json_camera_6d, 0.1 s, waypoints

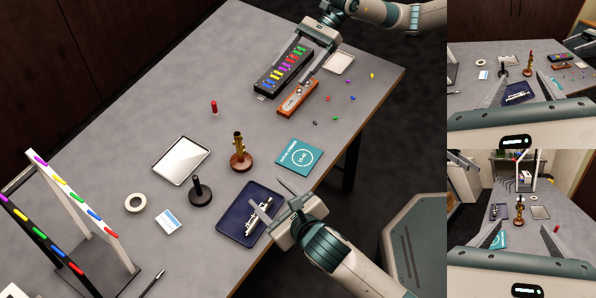R 191 -222 1516, -62 79 2, -63 -51 58, 100. L 105 104 1228, -37 -35 86, 76 -65 6, 75. Camera 1309, -11 -59 -80
{"right": {"position": [0.191, -0.222, 1.516], "rotation": [-0.465, -0.341, -0.817, -0.635, -0.515, 0.576], "gripper": 0.100}, "left": {"position": [0.105, 0.104, 1.228], "rotation": [-0.539, -0.677, -0.501, 0.759, -0.649, 0.061], "gripper": 0.075}}

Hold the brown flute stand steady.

{"right": {"position": [0.152, -0.157, 1.537], "rotation": [-0.437, -0.263, -0.860, -0.710, -0.487, 0.509], "gripper": 0.094}, "left": {"position": [0.104, 0.046, 1.289], "rotation": [-0.505, -0.707, -0.495, 0.751, -0.643, 0.152], "gripper": 0.063}}
